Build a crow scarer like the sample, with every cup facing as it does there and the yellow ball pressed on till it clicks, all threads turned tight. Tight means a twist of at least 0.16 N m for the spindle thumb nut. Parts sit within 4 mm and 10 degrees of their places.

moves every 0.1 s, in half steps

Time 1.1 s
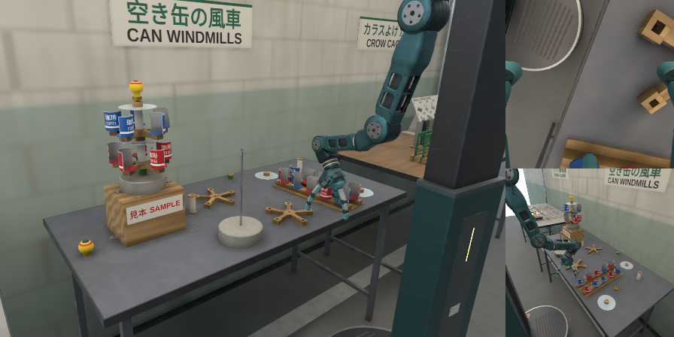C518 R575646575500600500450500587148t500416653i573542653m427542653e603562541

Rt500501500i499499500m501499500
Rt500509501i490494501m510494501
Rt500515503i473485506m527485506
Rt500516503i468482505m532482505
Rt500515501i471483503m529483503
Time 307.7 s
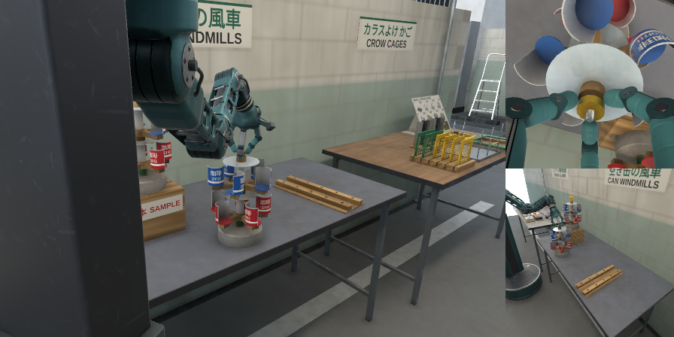C518 R491582541487597520415499447033t500477651i523513652m479512652e472553462

R504500502502396500500t500498500i501500500m498501500
R502500502502418500500t500497501m498501500
R502500502500444500500
R500502500500472502500t500498501i500500501
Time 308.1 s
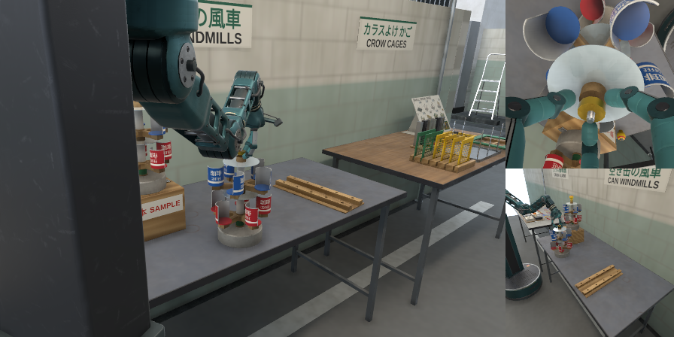C518 R491582541479597511454499411036t500474652i523513652m477513652e479552461

hold
R500500498500498500500
R500500498500500500500
Rt500502500i497498500m502499500
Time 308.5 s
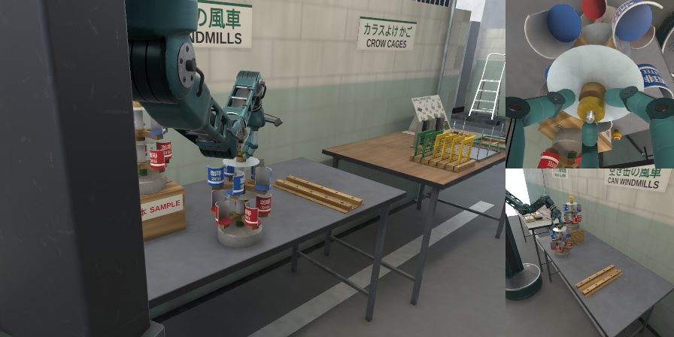C518 R491582541478597511455500411037t500473652i523513653m477513652e480552461

R500500500t500504500i495497500m504498500
hold
Rt500504500i495497499m504498500
Rt500504500i499500499m504498500
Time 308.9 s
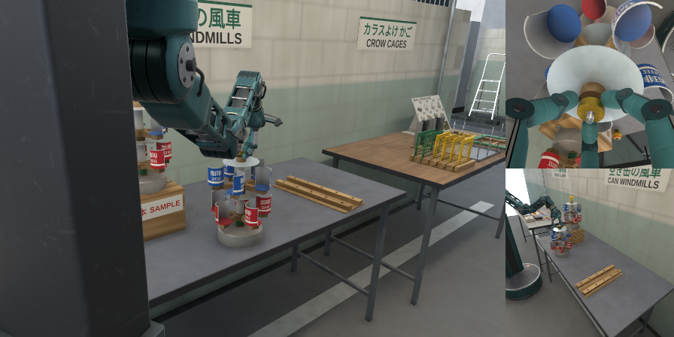C518 R491582541478597511455499411028t500478652i519511653m480511652e480552461

Rt500504500m500500501
Rt500502499i494496498m505497498
Rt500506496i487493494m511494494
R500500500500504500500t500509495i484491492m515492492
R500498500500524500500
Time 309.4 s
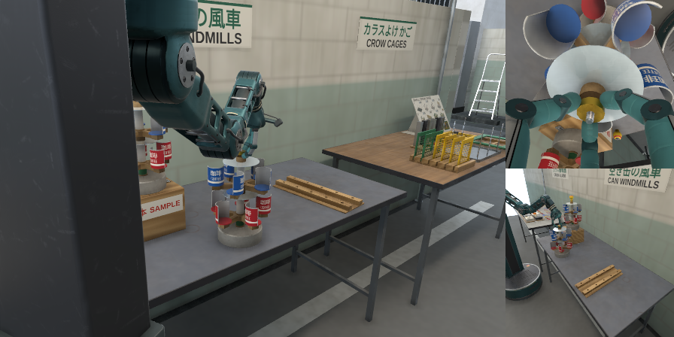C518 R491582541478597511455499411025t500480651i518511652m482511652e480552461

R500498498500548500500
R498498498500574500500i485491493
R498498498500590500500t500510496i483490491m516491492
R496498498500598498500t500511495i481489490m517490490
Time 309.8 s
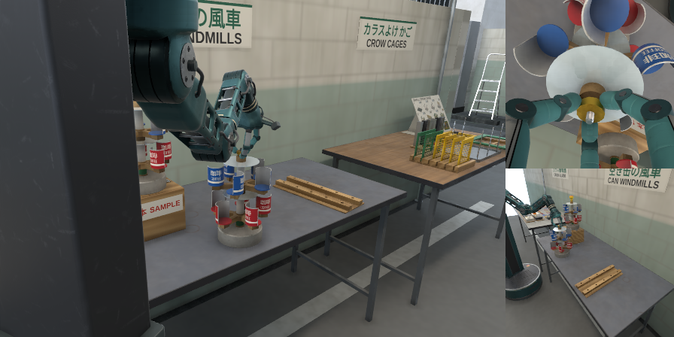C518 R491582541485597520418499443024t500481651i518511652m482510652e474554461

R496498500500600498500t500512495i480488489m518490490
R496498500500600500500
R496498502500596500500
R496498502500580498500
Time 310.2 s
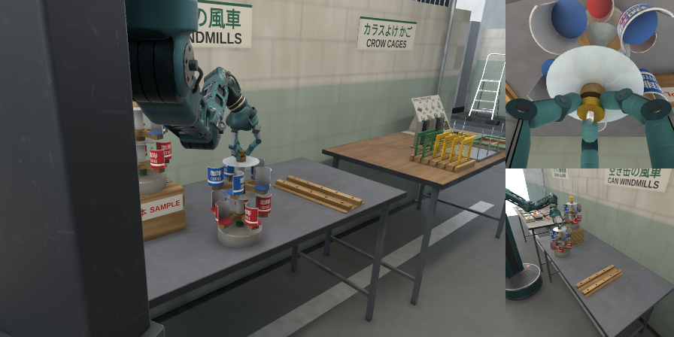C518 R491582541502597524401499511023t500481651i518511652m483510652e467546466

R498498502500558498500
R498498502500532500500
hold
hold
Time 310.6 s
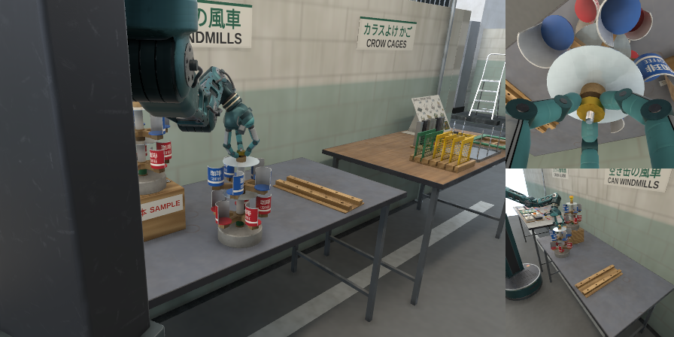C518 R491582541510597523407500538023t500481651i518511652m483510651e465539470

hold
Rt500506497i489494495m509495495
R500498502500496500500t500501500i499500500m501500500
R500498502500484500500t500499500i501500500m499500500
R500498502500466502500t500498500i501501500m499501500
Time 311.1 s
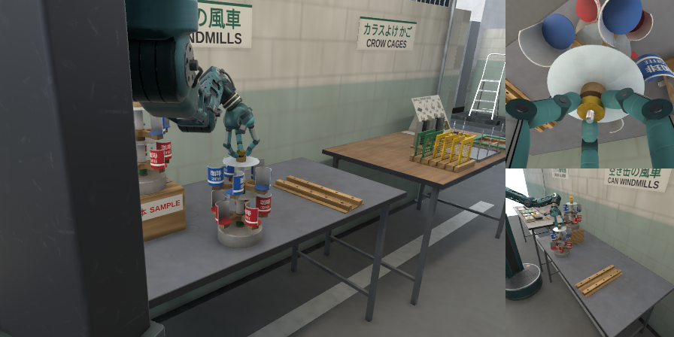C518 R491582541509597523406501534026t500480652i520512653m482510652e465540469

R502500500498434502500t500498500i501501500m498501500
R504502500498406500500t500498500m497501500
R504502498500394500500t500497500i502501499m497502500
R504500498502392502500i502501499
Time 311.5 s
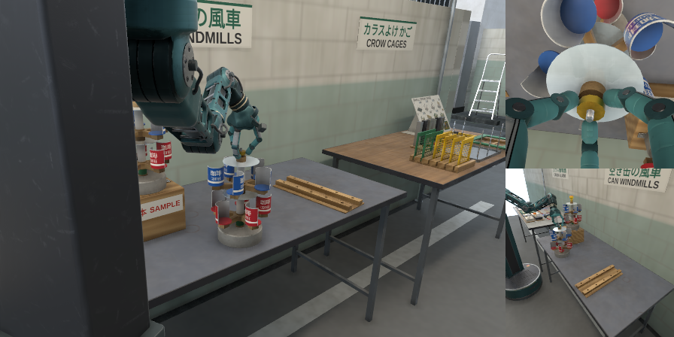C518 R491582541494597523403500475031t500477652i522513653m480512652e470551463

R504500500500390500500i501501499
R504500502500396500500t500498500m498501500
R504500504502418500500
R502500502502444502500t500498501i501500501
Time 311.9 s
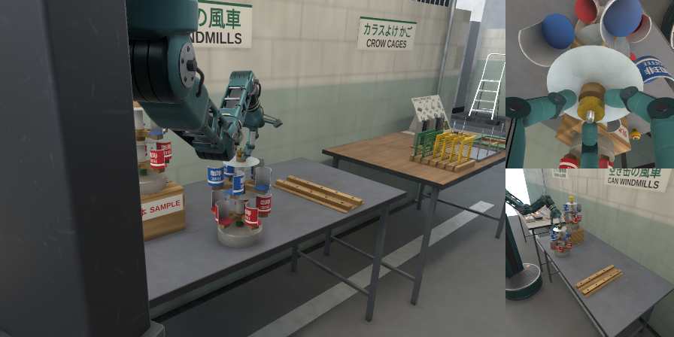C518 R491582541480597513444500417035t500475652i523513652m478513652e478553460

R500500500500472502500
hold
R500500498500500500500t500499500
Rm499500501
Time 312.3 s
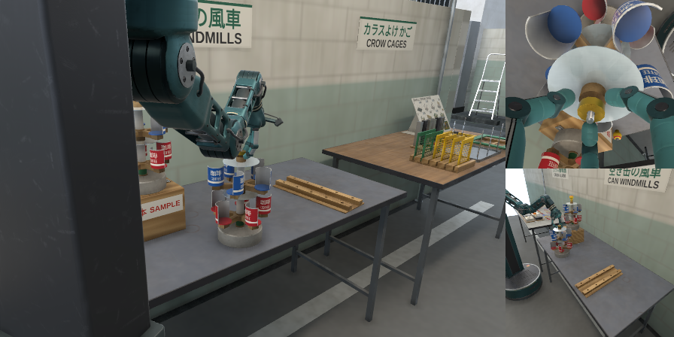C518 R491582541478597511455500411037t500473653i524514653m477513652e480552460

hold
Rt500503500i497498500m501499501
Rt500505500i495497500m505497500
hold
Rt500505500i495497500m505497500
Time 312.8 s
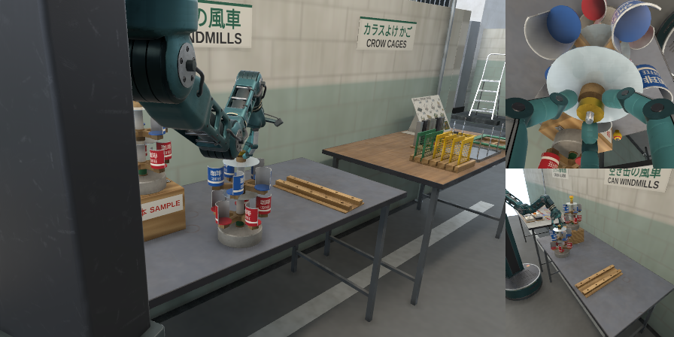C518 R491582541478597511455500411030t500477652i520512653m480512653e480552460

Rt500505500i496498500m505497500
Rt500503499i495497498m505497498
Rt500507496i488493493m512493493
Rt500513493i481489489m519489488
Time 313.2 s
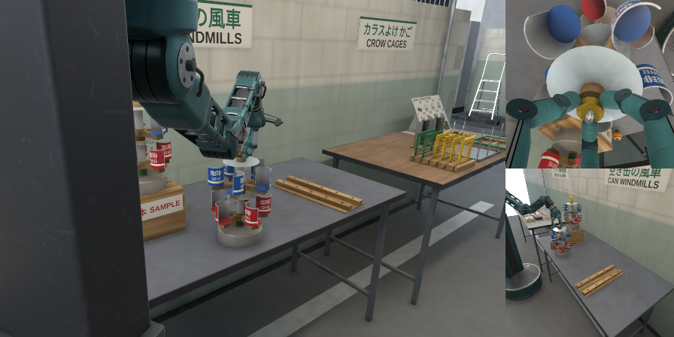C518 R491582541478597511455500411025t500480652i518510653m481511653e480552460

R500498500500504500500t500514493i481489489m520488488
R500498500500524500500
R498498498500548500500
R496498498500572500500
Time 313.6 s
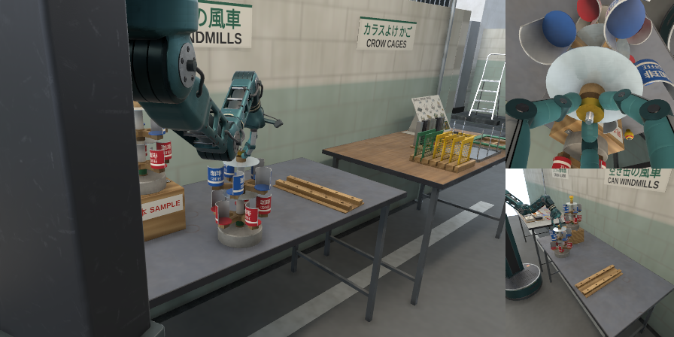C518 R491582541480597514440499420023t500481651i517510652m482510652e478553460

R496498498500590500500
R494498498500598498500
R494498500500598498500
R494498502500598500500
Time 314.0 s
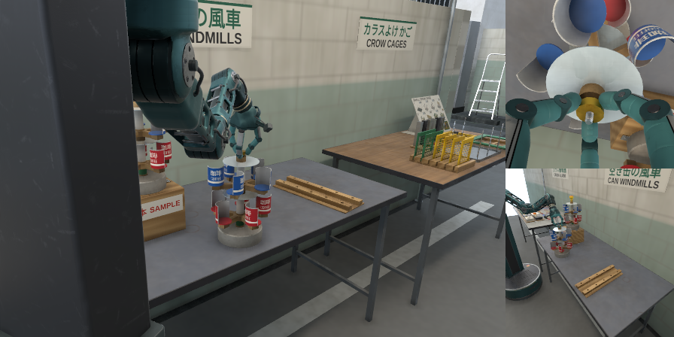C518 R491582541494597523403500475023t500481651i517510652m482510652e470552463

R494498502500596500500
R494498502500580498500
R494498504500558498500
R496498504500532500500
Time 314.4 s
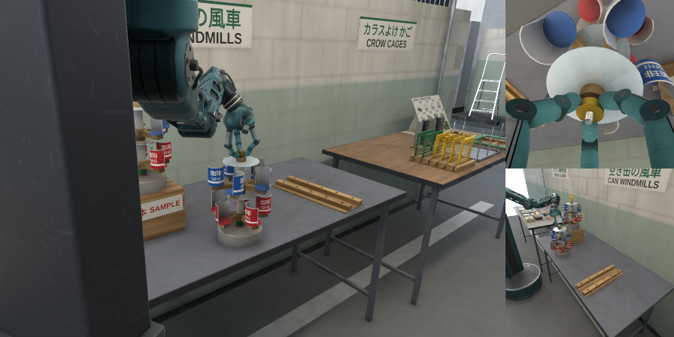C518 R491582540508597523405501532023t500481651i517510652m482510652e465540469

hold
hold
hold
Rt500507497i490494495m510494495
R498498504500496500500t500501500i499500500m501500500
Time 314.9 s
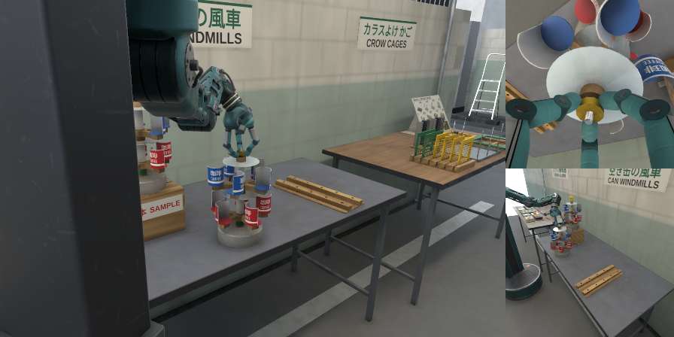C518 R491582540509597522407501537023t500480651i518510652m482510652e465538470

R498498504500484500500t500499500i501500500m499500500
R498498502500466502500t500499500i501501500m498501500
R500500502500434502500t500498499i501501499
R504502502500406502500t500498499i501501499m497502500
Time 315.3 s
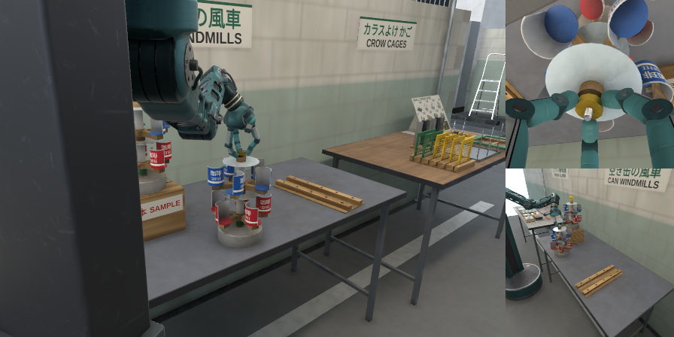C518 R490582541503597523401500512029t500477652i520512652m481511652e466545467

R506502500500394500500t500497499i503501499m497502500
R506500500500392500500
R506500500500392500500t500499500
R506500502502396502500i501501501m499501500
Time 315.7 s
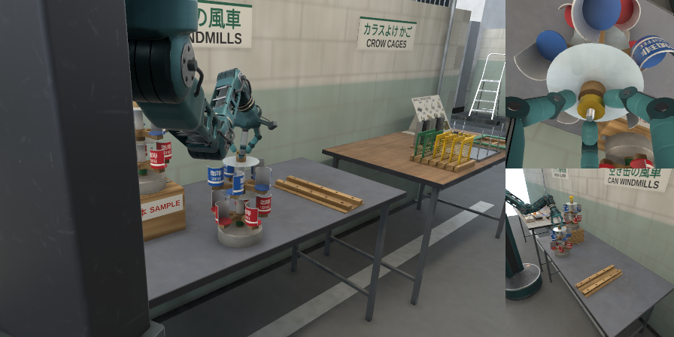C518 R491582541485597518421500439034t500475651i522513651m478513652e474553461

R504502502502418502500t500499501m499501500
R502500502502446500500
R498500500500472500500t500498501
hold
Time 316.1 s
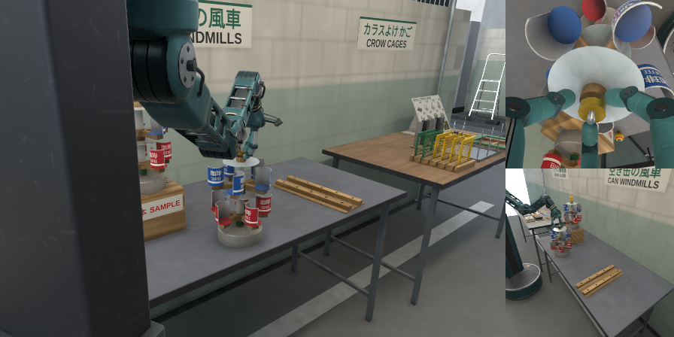C518 R491582541479597511455500411037t500474652i523514652m477513652e479552461

hold
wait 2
Rt500502500i498499500m502499500
Rt500504500i496497500m504498500
R500500500t500505500
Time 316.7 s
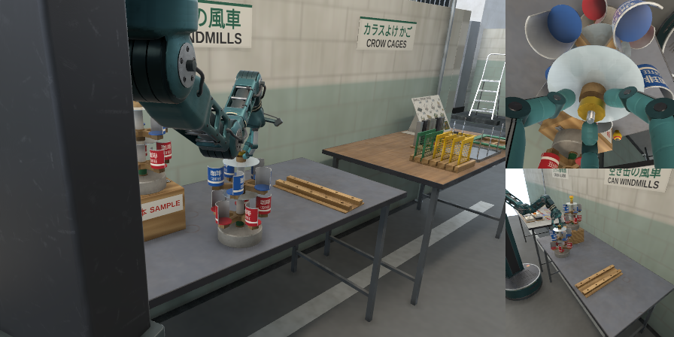C518 R491582541479597511455500411034t500475652i522513653m478513652e480552461

Rt500504500i496497500m504498500
Rt500504500i499500500m504498500
Rt500501500i498499499m502499499
Rt500505498i491495496m508496496
Rt500510495i484491492m514492492
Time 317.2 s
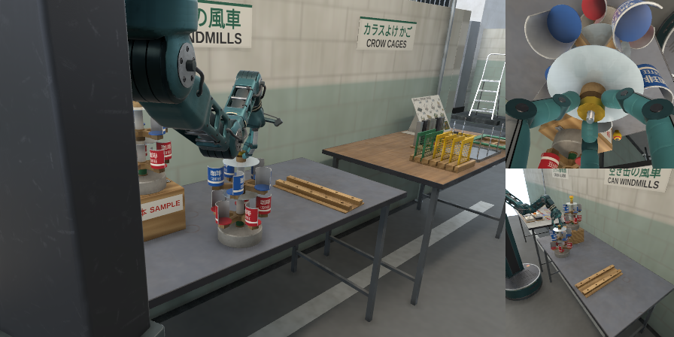C518 R491582541479597511455500411027t500479652i520511653m481511652e480552461

R500500500500504500500t500512494i482489490m517490491
R500500500500524500500t500508496i486492493m513492493
R498498500500548500500
R498498498500572500500i486492493m514492493
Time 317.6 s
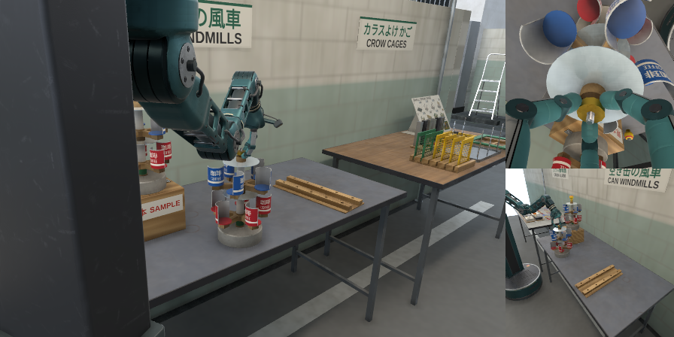C518 R491582541481597514440499420024t500481651i518511652m482510652e477553460

R496498498500588500500t500509496i483491492m516491492
R496498500500596500500t500511495i482490490m518490490
R494498502500598498500t500512494i481489489m519489489
R494498502500600498500
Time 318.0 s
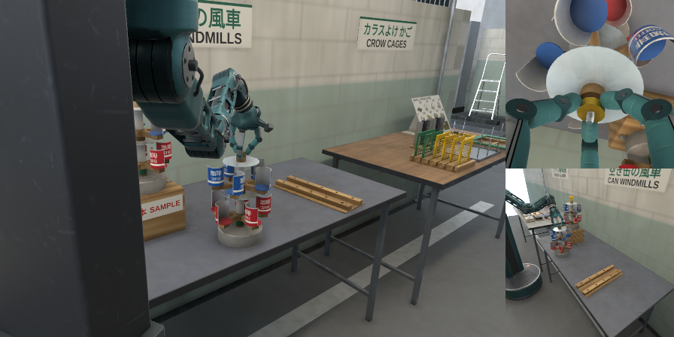C518 R491582541493597523404499474023t500481651i518511652m482510651e470552463

R494498504500596498500
R496498504500578498500
R496498504500558500500
R498498504500532500500
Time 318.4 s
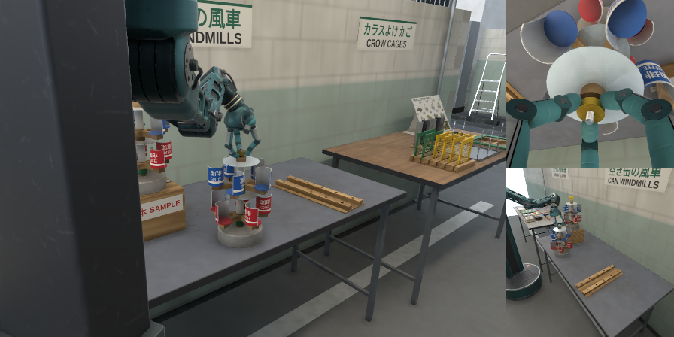C518 R491582541507597522405500530023t500481651i518511652m483510651e466540469

R498498504500512500500
hold
R498498504502500500500
hold
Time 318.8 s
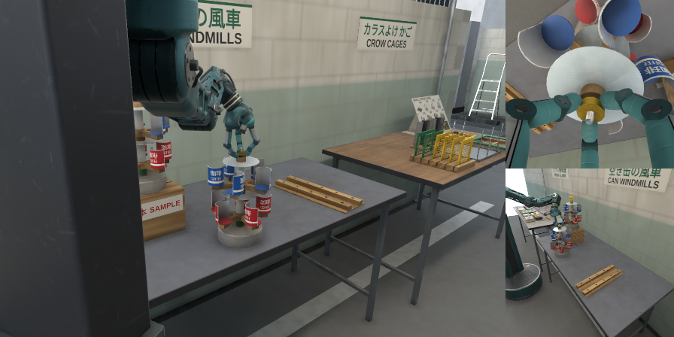C518 R491582541508597522406500535023t500481651i518511652m483510651e465538470

hold
Rt500509496i485492493m514492493
R498498506502498500500t500503499i495497498m505497498
R498498506502486500500t500499500i501500500m499500500
R500498504502466500500t500499500m499501500
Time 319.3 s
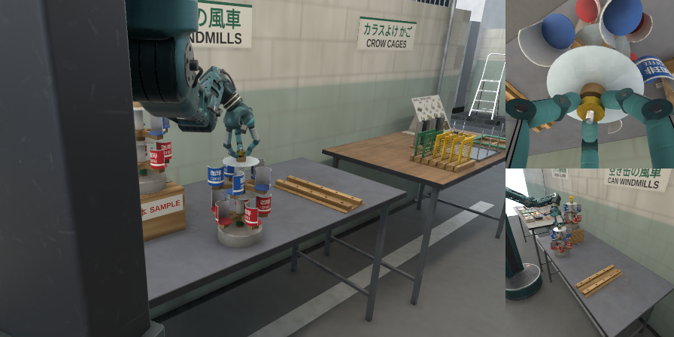C518 R491582541508597522405500532026t500480651i520511652m482510652e465540469

R500500502500436502500t500499500i501500500m498501500
R502502500500408502500t500498499i501500499m497502500
R506502500500396500500t500498499i501501499
R508500500500392500500t500498499
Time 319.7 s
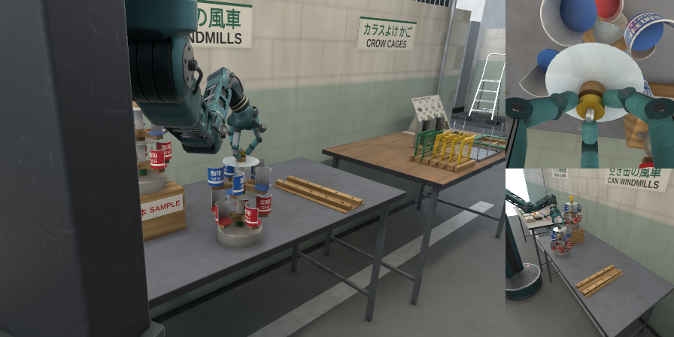C518 R491582541493597523404499473031t500477651i522513652m480512652e470551463

R506500500500394500500t500499500i501500500
R504500502502398500500
R502500502502420502500t500498501m498501500
R502500502502446502500m498501501
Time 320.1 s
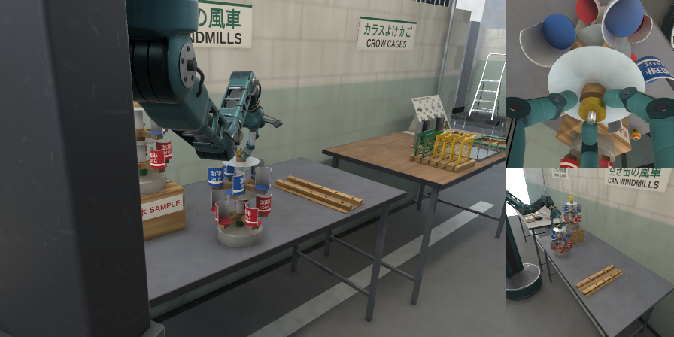C518 R491582541480597513444500417033t500476651i522513652m479512652e478553461

R500500500500472500500t500498501
R500500498500490500500t500498501i501501501
hold
Rm499500500
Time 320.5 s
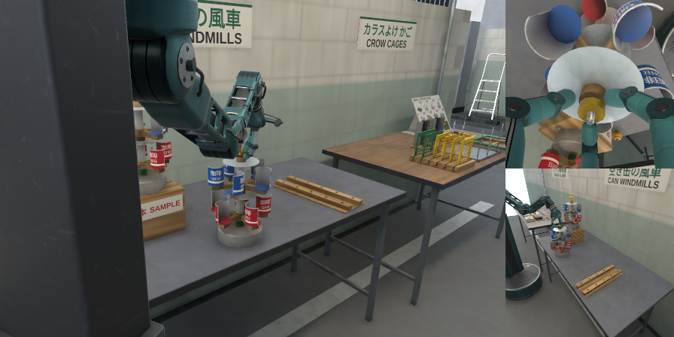C518 R491582541478597511455500411037t500473652i523513653m477513653e480552461

Rt500502500i498499500m503499500
Rt500504500i495497500m504497500
Rt500504500
Rt500504500i495497500m505497500
Rt500504501i499500500m501500500
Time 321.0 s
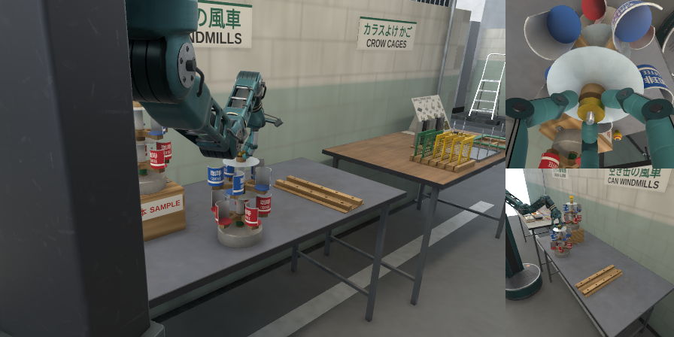C518 R491582541478597511455500411029t500477652i520512653m480512653e480552461

Rt500499500i498499499m502499499
R500500502t500503498i493496496m507496496
Rt500508496i485492493m514492493
Rt500514493i479488488m521488488
